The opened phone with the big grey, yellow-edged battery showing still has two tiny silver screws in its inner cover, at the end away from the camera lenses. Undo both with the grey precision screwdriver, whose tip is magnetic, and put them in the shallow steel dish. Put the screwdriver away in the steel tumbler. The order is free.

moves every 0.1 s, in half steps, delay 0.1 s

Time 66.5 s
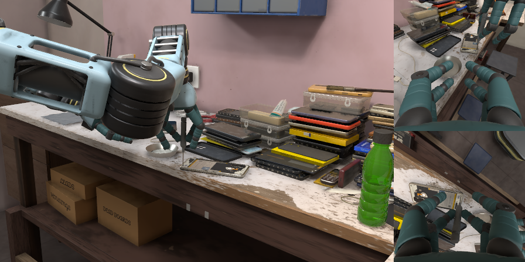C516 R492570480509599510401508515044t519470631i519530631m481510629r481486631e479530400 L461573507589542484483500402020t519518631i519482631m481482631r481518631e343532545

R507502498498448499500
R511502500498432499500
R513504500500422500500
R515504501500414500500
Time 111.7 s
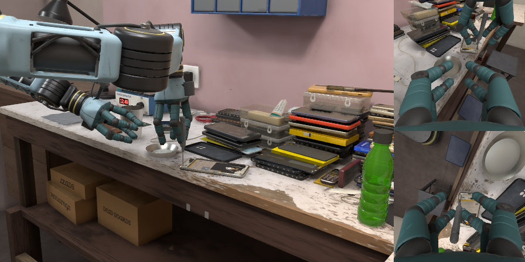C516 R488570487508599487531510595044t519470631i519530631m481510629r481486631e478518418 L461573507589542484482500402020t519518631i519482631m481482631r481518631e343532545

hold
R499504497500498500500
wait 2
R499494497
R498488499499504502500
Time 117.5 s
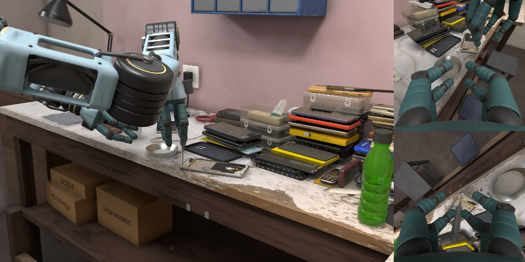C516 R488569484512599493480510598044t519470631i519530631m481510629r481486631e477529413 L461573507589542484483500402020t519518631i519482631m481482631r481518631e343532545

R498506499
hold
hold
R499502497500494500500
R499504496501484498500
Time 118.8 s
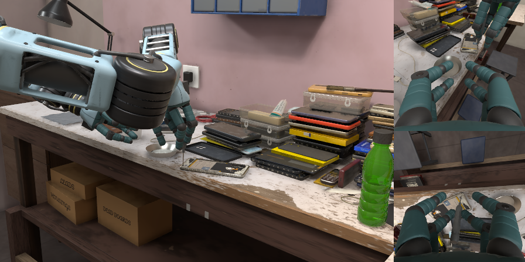C516 R489570482515599502429510570044t519470631i519530631m481510629r481486631e479528405 L461573507589542484482500402020t519518631i519482631m481482631r481518631e343532545

R512500490500406500500
R514500490500406500500
R515500493500408500500
R515500495500408500500
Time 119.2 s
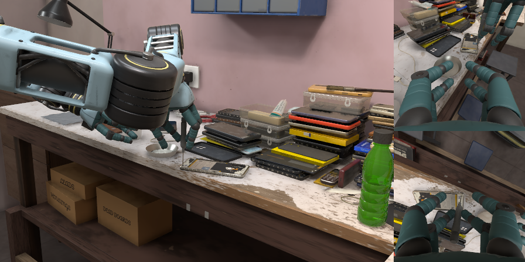C516 R491570480512599509404510526044t519470631i519530631m481510629r481486631e480527400 L461573507589542484482500402020t519518631i519482631m481482631r481518631e343532545

R515500499500408500500
R515500501501406498500
R514500503501406498500
R516500504501406498500
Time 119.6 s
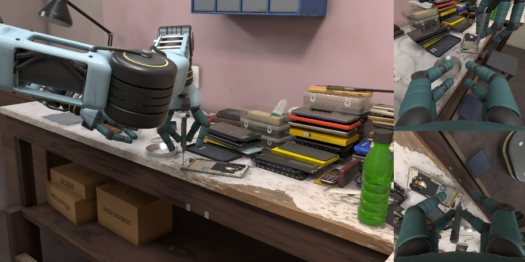C516 R494570480507599513403509477044t519470631i519530631m481510629r481486631e480526398 L461573507589542484483500402020t519518631i519482631m481482631r481518631e343532545

R513500505500406500500
R512500507500406500500
R512500509501406498500
R510500512501406498500
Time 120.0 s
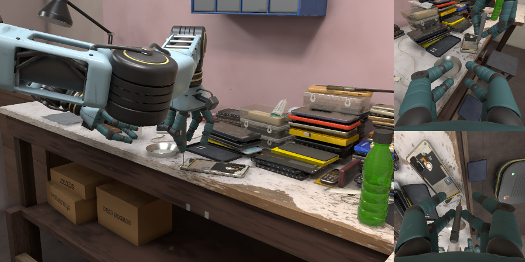C516 R496570481499599515426510433044t519470631i519530631m481510629r481486631e480525398 L461573507589542484483500402020t519518631i519482631m481482631r481518631e343532545

R508500513501406498500
R505500515501408498500
R503500514501408498500
R503500516500406500500
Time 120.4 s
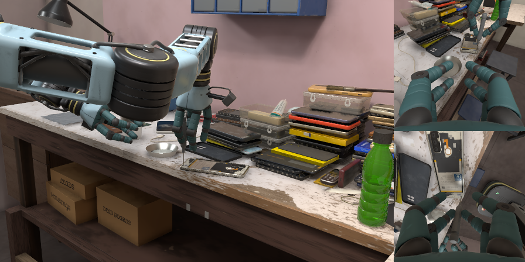C516 R498570483492599513468510406044t519470631i519530631m481510629r481486631e480525403 L461573507589542484483500402020t519518631i519482631m481482631r481518631e343532545

R501500515500406500500
R498500516500406500500
R496500516503408499500
R495500515503408499500
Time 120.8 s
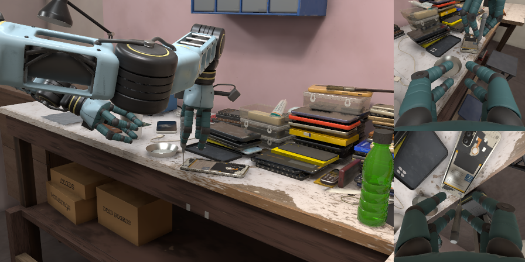C516 R498570485487599508511510401044t519470631i519530631m481510629r481486631e479524409 L461573507589542484483500402020t519518631i519482631m481482631r481518631e343532545

R493500514501410498500
R491500514501412498500
R490500511501414498500
R488500510501416498500
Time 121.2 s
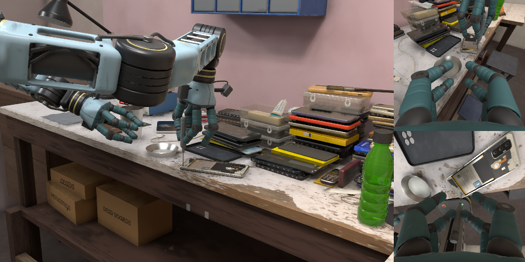C516 R497570488484599501561510422044t519470631i519530631m481510629r481486631e478522416 L461573507589542484483500402020t519518631i519482631m481482631r481518631e343532545

R488500509500416500500
R487500508500418500500
R485500505500418500500
R483500505500418500500
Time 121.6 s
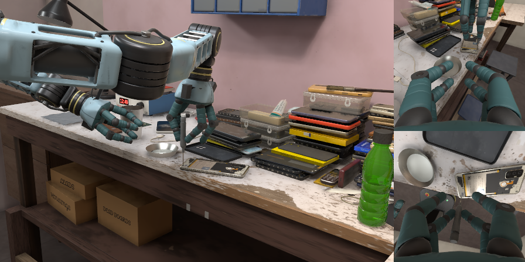C516 R496570489486599494589510457044t519470631i519530631m481510629r481486631e477521421 L461573507589542484483500402020t519518631i519482631m481482631r481518631e343532545

R484500503503420499500
R484500503502420501500
R485500501502420501500
R484500498500418500500
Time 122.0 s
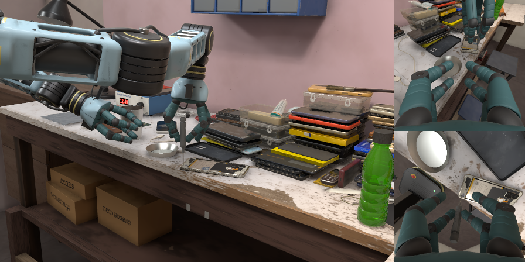C516 R494570490490599489599510499044t519470631i519530631m481510629r481486631e476520423 L461573507589542484483500402020t519518631i519482631m481482631r481518631e343532545

R484500496500418500500
R483500494500416500500
R485500495500416500500
R486500493500414500500
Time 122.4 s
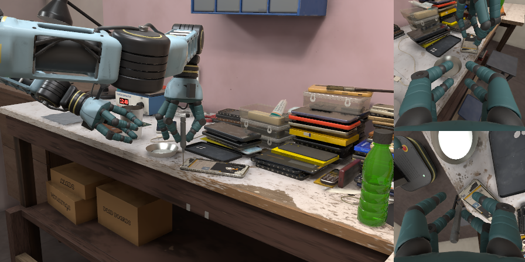C516 R491570490495599486590510541044t519470631i519530631m481510629r481486631e476519423 L461573507589542484483500402020t519518631i519482631m481482631r481518631e343532545

R486500491500412500500
R488500487500410500500
R488500485500410500500
R488500485500416500500
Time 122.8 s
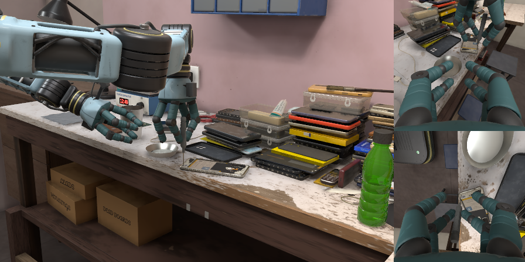C516 R490570489502599485566510574044t519470631i519530631m481510629r481486631e477519421 L461573507589542484482500402020t519518631i519482631m481482631r481518631e343532545

R491500490500440500500
hold
hold
hold
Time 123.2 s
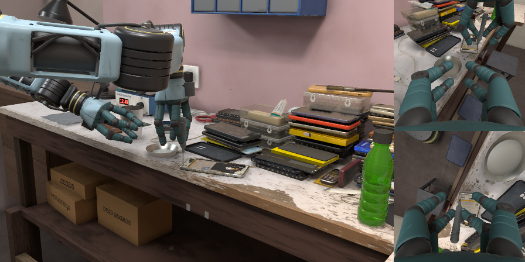C516 R488570487508599487529510595044t519470631i519530631m481510629r481486631e478518417 L461573507589542484482500402020t519518631i519482631m481482631r481518631e343532545

hold
hold
R499492497
R501484498502504501500
R501482503502522501500
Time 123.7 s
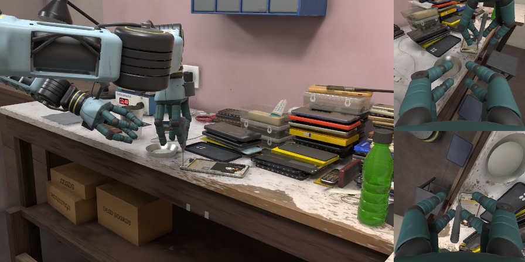C516 R488570487508599487528510596044t519470631i519530631m481510629r481486631e478518417 L461573507589542484483500402020t519518631i519482631m481482631r481518631e343532545

R504484506500548500500
R509490512500586500500
R514494514500618500500
R518496515500640500500
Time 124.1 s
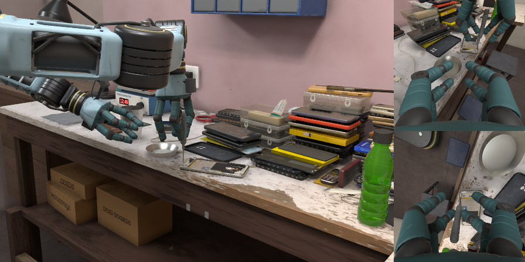C516 R489568488505599486546510588044t519470631i519530631m481510629r481486631e478517419 L461573507589542484483500402020t519518631i519482631m481482631r481518631e343532545

R522498510500650500500
R521498506500652500500
R523500500500654500500
R524500494500654500500
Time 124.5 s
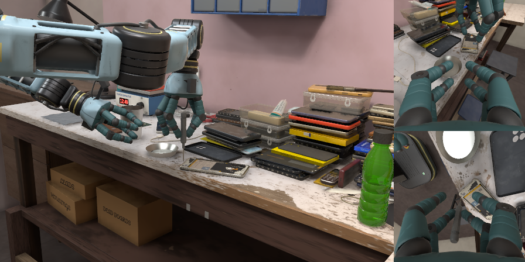C516 R492568490493599486594511531044t519470631i519530631m481510629r481486631e476518423 L461573507589542484483500402020t519518631i519482631m481482631r481518631e343532545

R523500489500654500500
R523498485500654500500
R518498481500654500500
R513500475500654500500
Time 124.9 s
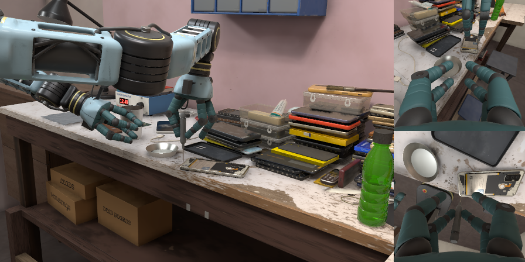C516 R496568489485599496587511451044t519470631i519530631m481510629r481486631e477520419 L461573507589542484483500402020t519518631i519482631m481482631r481518631e343532545

R509500474500654500500
R504500472500654500500
R498498471499654502500
R491498473499654502500
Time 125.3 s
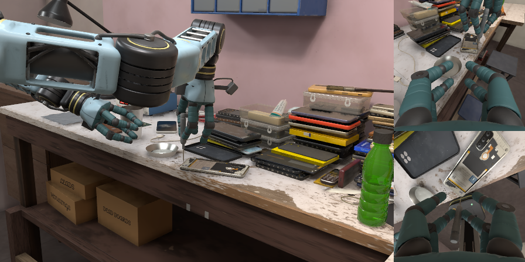C516 R498568486487599508523511403044t519470631i519530631m481510629r481486631e480522409 L461573507589542484482500402020t519518631i519482631m481482631r481518631e343532545

R486498474499654502500
R482498479499654502500
R479498482499654502500
R475500487499654502500
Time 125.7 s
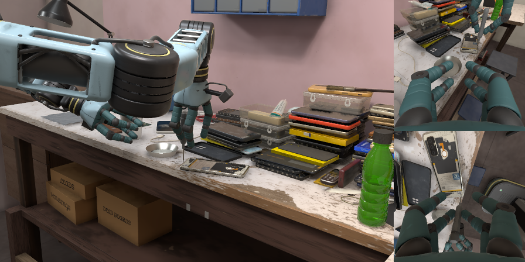C516 R497568482497599515444511418044t519470631i519530631m481510629r481486631e480523400 L461573507589542484482500402020t519518631i519482631m481482631r481518631e343532545

R471500492499654502500
R472500496500656500500
R471498502500656500500
R474498508500656500500
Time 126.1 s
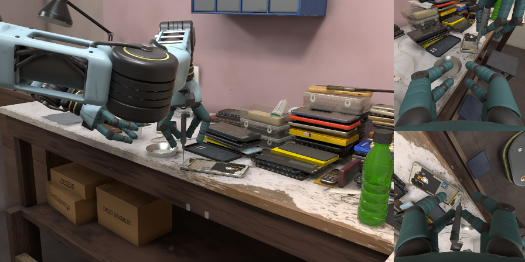C516 R493568480508599513402510485044t519470631i519530631m481510629r481486631e480524398 L461573507589542484482500402020t519518631i519482631m481482631r481518631e343532545

R474498514500654500500
R479500518500654500500
R482500521500650500500
R487498519500632500500
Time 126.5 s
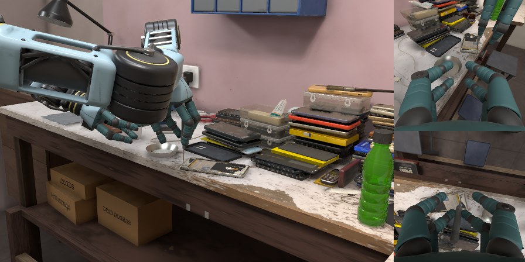C516 R490568482515599502423510563044t519470631i519530631m481510629r481486631e479526405 L461573507589543484483500402020t519518631i519482631m481482631r481518631e343532545

R490498516500606500500
R494500511500568500500
R496500505501536498500
hold
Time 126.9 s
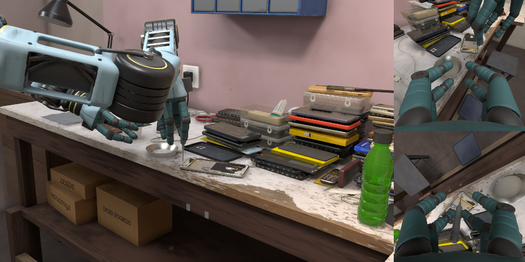C516 R488568484513599493475510596044t519470631i519530631m481510629r481486631e478528413 L461573507589542484483500402020t519518631i519482631m481482631r481518631e343532545

hold
hold
hold
R498504499
R498508499501500498500
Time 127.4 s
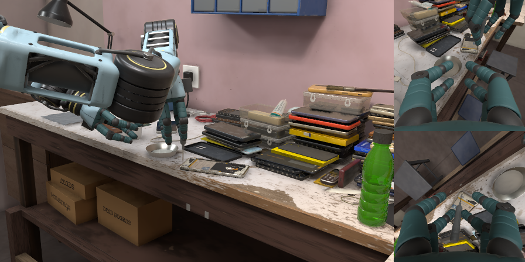C516 R488568484513599492481510598044t519470631i519530631m481510629r481486631e477528413 L461573507589542484483500402020t519518631i519482631m481482631r481518631e343532545

R498512499
R498510499
hold
R498504499
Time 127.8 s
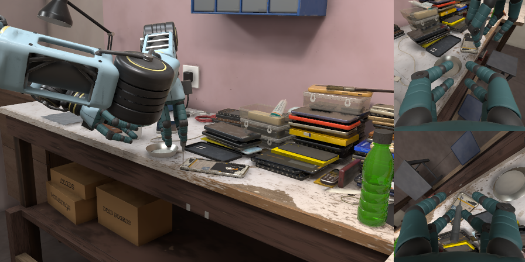C516 R488570485514599493481510598044t519470631i519530631m481510629r481486631e477529413 L461573507589542484483500402020t519518631i519482631m481482631r481518631e343532545

hold
hold
R498498499
R498494499
hold
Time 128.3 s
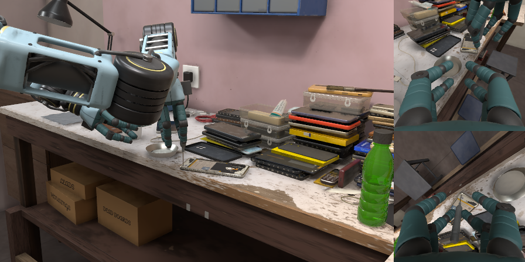C516 R488570485514599493481510598044t519470631i519530631m481510629r481486631e477529413 L461573507589542484483500402020t519518631i519482631m481482631r481518631e343532545

R498494499
R498496499
R498498499
R498504499
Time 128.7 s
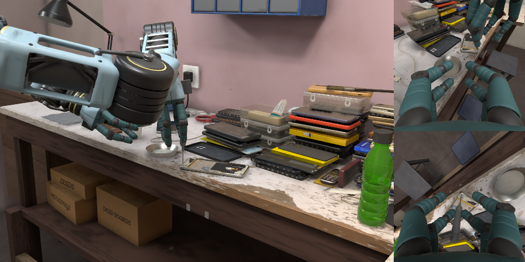C516 R488569485514599493481510598044t519470631i519530631m481510629r481486631e477529413 L461573507589542484483500402020t519518631i519482631m481482631r481518631e343532545

R498506499
R498506499
hold
hold
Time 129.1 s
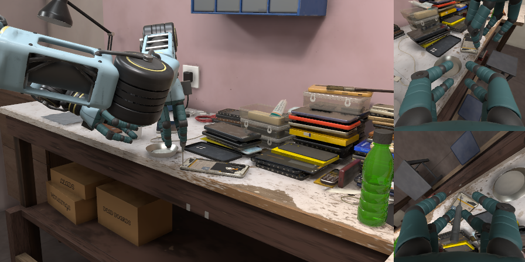C516 R488570485514599493481510598044t519470631i519530631m481510629r481486631e477529413 L461573507589542484483500402020t519518631i519482631m481482631r481518631e343532545

R501504498500492500500
R499504496500482500500
R501504492500464500500
R500504487500448500500
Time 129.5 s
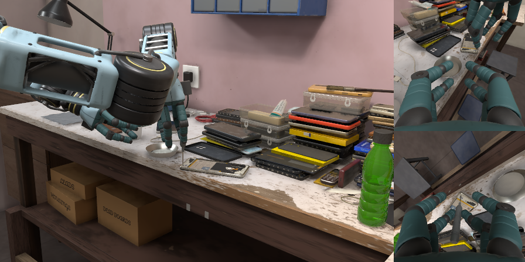C516 R488570485515599494476510597044t519470631i519530631m481510629r481486631e477529413 L461573507589542484483500402020t519518631i519482631m481482631r481518631e343532545

R503504486500430500500
R505504485499418502500
R508504484499410502500
R508504484499406502500
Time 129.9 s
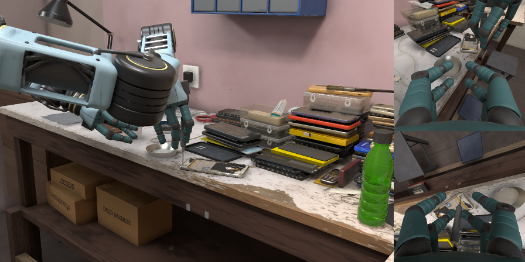C516 R489570483516599499443510582044t519470631i519530631m481510629r481486631e478528409 L461573507589542484482500402020t519518631i519482631m481482631r481518631e343532545

R510504484500406500500
R511504487500406500500
R512504490500406500500
R514504490499406502500
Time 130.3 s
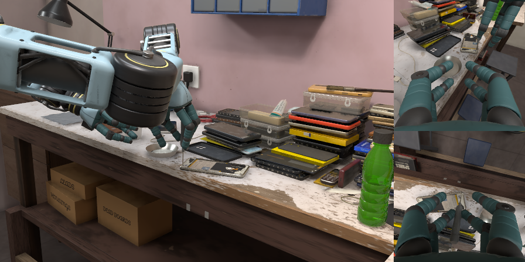C516 R490570481514599507411510545044t519470631i519530631m481510629r481486631e479527402 L461573507589542484482500402020t519518631i519482631m481482631r481518631e343532545

R515504493500406500500
R515504495500406500500
R516504497498404499500
R515504499498404499500
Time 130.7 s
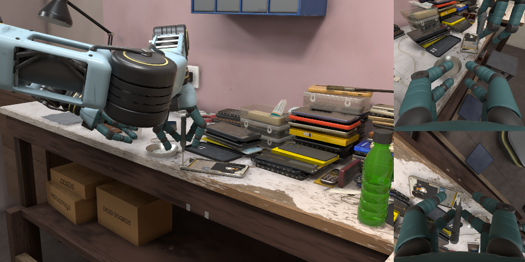C516 R493570480509599513401510496044t519470631i519530631m481510629r481486631e480526398 L461573507589542484483500402020t519518631i519482631m481482631r481518631e343532545

R516504502498404499500
R516504504500406500500
R515504505500406500500
R512502509500406500500
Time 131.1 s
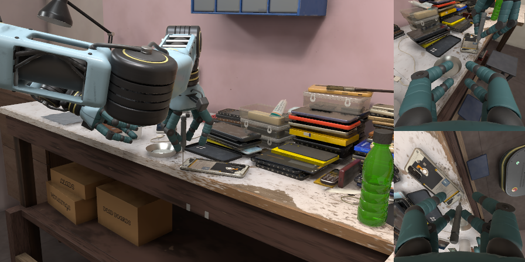C516 R495570481503599516412510454044t519470631i519530631m481510629r481486631e480525397 L461573507589542484483500402020t519518631i519482631m481482631r481518631e343532545

R511502510500406500500
R510504512501406498500
R509504512501406498500
R506504513501406498500
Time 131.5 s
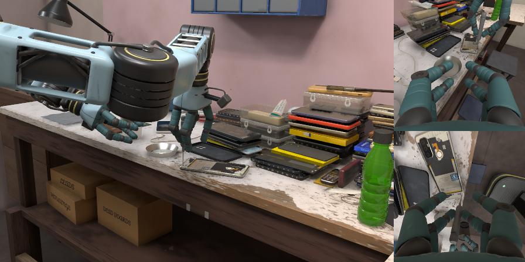C516 R497570483494599515450510414044t519470631i519530631m481510629r481486631e480525400 L461573507589542484483500402020t519518631i519482631m481482631r481518631e343532545

R505502515501404498500
R503504516500404500500
R500504517498404499500
R498502516499406497500
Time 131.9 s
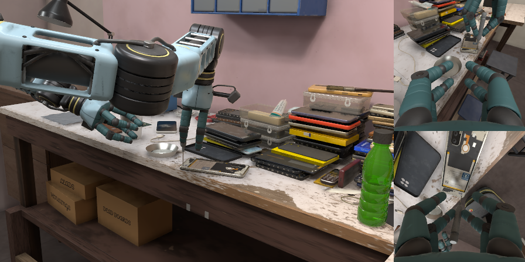C516 R498570485488599511492510401044t519470631i519530631m481510629r481486631e480524406 L461573507589542484483500402020t519518631i519482631m481482631r481518631e343532545

R496502516501406498500
R495504515501408498500
R493504514501410498500
R491504514501412498500
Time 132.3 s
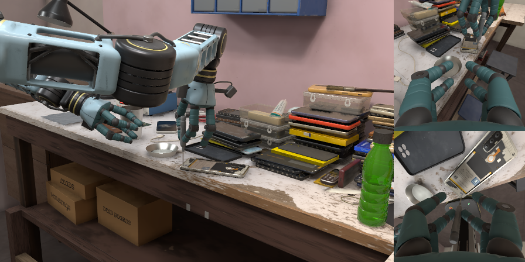C516 R498570487484599504541510409044t519470631i519530631m481510629r481486631e479522414 L461573507589542484483500402020t519518631i519482631m481482631r481518631e343532545

R490504511500414500500
R488504510500416500500
R487504508500416500500
R487502508501418498500
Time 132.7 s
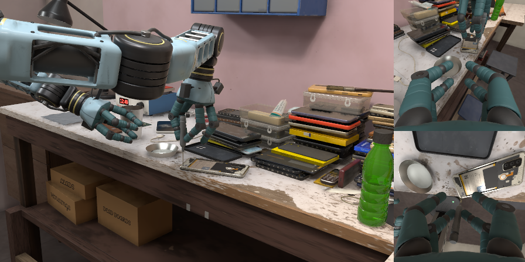C516 R496570489484599496577510437044t519470631i519530631m481510629r481486631e477521420 L461573507589542484483500402020t519518631i519482631m481482631r481518631e343532545

R485502505501418498500
R486502503501418498500
R484504503500418500500
R484504503500418500500
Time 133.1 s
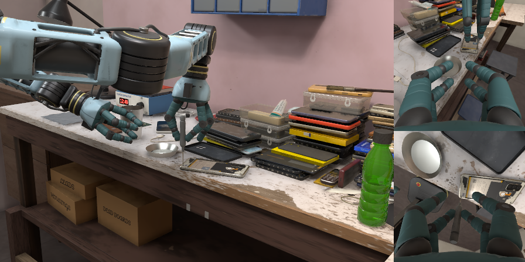C516 R494570490488599490598510481044t519470631i519530631m481510629r481486631e476520423 L461573507589542484483500402020t519518631i519482631m481482631r481518631e343532545

R485504501500418500500
R484502498500418500500
R484502496500418500500
R485504495500416500500
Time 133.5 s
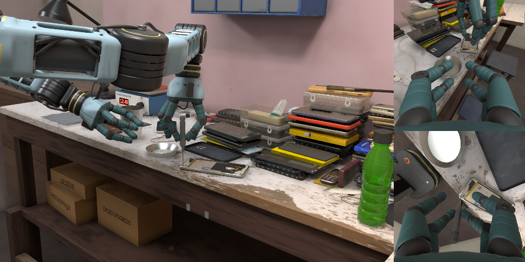C516 R492570490494599485597510524044t519470631i519530631m481510629r481486631e476519424 L461573507589542484483500402020t519518631i519482631m481482631r481518631e343532545

R484504492502414501500
R484502490502412501500
R485502488500410500500
R488502487500408500500
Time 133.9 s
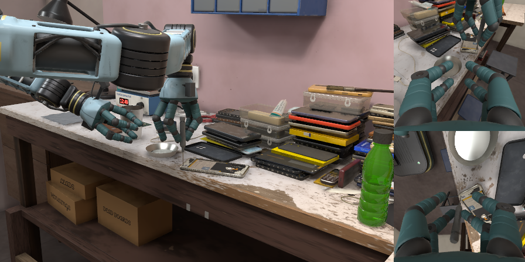C516 R490570490501599485576509564044t519470631i519530631m481510629r481486631e476519423 L461573507589542484482500402020t519518631i519482631m481482631r481518631e343532545

R488502487500408500500
R488502485499412502500
R491502488499436502500
hold
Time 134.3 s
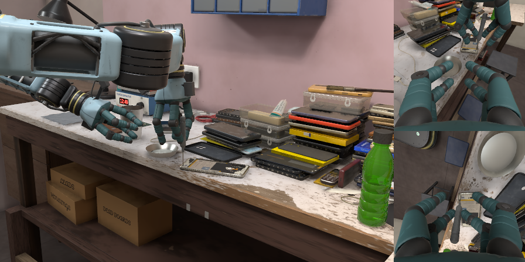C516 R489570488507599486543509590044t519470631i519530631m481510629r481486631e478518419 L461573507589542484482500402020t519518631i519482631m481482631r481518631e343532545

R499502497500484500500
hold
hold
hold
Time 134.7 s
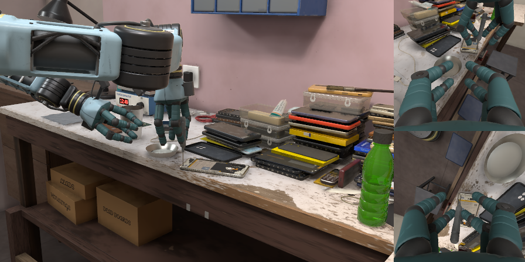C516 R488570487510599487527510596044t519470631i519530631m481509629r481486631e478518418 L461573507589542484483500402020t519518631i519482631m481482631r481518631e343532545

R499502497
hold
hold
hold
hold
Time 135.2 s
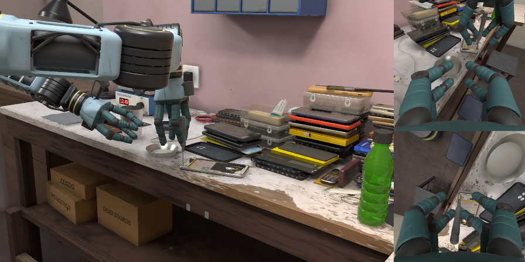C516 R488570487510599487527510596044t519470631i519530631m481509629r481486631e478518418 L461573507589542484483500402020t519518631i519482631m481482631r481518631e343532545

hold
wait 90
R498494499
R498488499499504502500
R501484503500524500500
